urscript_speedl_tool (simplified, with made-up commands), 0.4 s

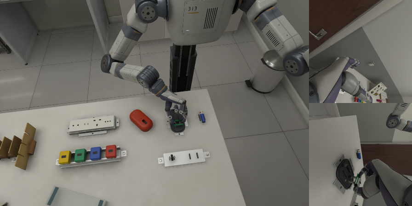R 66 724 385, 9 69 -72, 99 -2 10, 23, tips 15 21 124, 15 73 126, 6 45 64, -10 42 58, -22 41 52. L 378 287 285, -97 -2 -25, -23 -39 89, 96, tips 15 12 123, 21 -106 124, 4 -106 125, -13 -107 122, -28 -104 102. Camera 768, -4 84 55, 100 5 0

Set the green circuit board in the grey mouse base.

right: speedl(in_tool([0.010, -0.001, 0.009, 0.00, 0.00, 0.00]), a=5)
right: rq_move(233)
right: set_thumb([0.000, 0.000, 0.000])
right: set_index([0.000, 0.000, 0.000])
right: set_middle([0.000, 0.000, 0.000])
right: set_ring([0.000, 0.000, 0.000])
right: set_little([0.000, 0.000, 0.000])
left: speedl(in_tool([0.000, 0.000, 0.000, 0.00, 0.00, 0.00]), a=5)
left: rq_move(0)
left: set_thumb([0.000, 0.000, 0.000])
left: set_index([0.000, 0.000, 0.000])
left: set_middle([0.000, 0.000, 0.000])
left: set_ring([0.000, 0.000, 0.000])
left: set_little([0.000, 0.000, 0.000])
